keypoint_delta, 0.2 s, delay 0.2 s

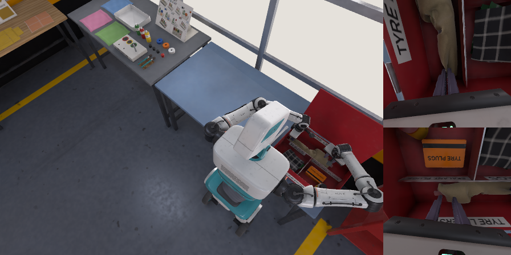R 752 1421 525, 18 97 17, -57 -4 82, 32. L 581 1461 697, 6 100 6, -71 8 -70, 5. Base. Camera 1489, -7 87 48, 100 8 0

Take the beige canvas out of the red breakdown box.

R517515525498501496485505486 L500500500504500504497501497 B500500500
